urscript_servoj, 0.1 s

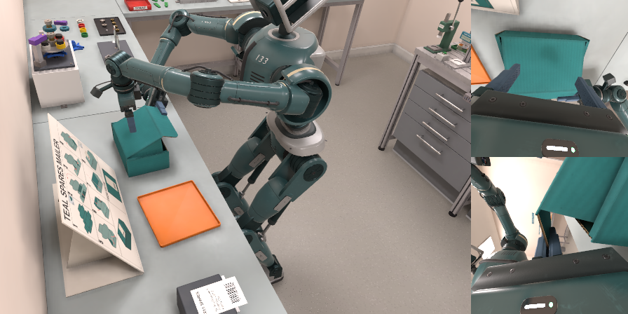R joints 84 49 -123 93 -161 -60 -65, 412 -87 110, -14 99 0, 36 5 -93, 2. L joints 105 7 -108 63 -60 79 50, 529 -14 165, -8 -16 -98, -2 -99 16, 110. Torso joints 350. Base. Camera 589 1096 915, -29 -71 -64, -95 31 8
servoj([1.4702, 0.8577, -2.1461, 1.6154, -2.8084, -1.0483, -1.1358]) # right
rq_move(250) # right
servoj([1.8308, 0.1161, -1.8769, 1.1030, -1.0491, 1.3756, 0.8749]) # left
rq_move(0) # left
set_torso([0.350])
set_base([0.000, 0.000, 0.0000])

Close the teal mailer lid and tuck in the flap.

servoj([1.4969, 0.9031, -2.1412, 1.7035, -2.7659, -0.9640, -1.0958]) # right
rq_move(254) # right
servoj([1.8019, 0.0502, -1.8708, 0.9509, -1.0449, 1.4163, 0.8035]) # left
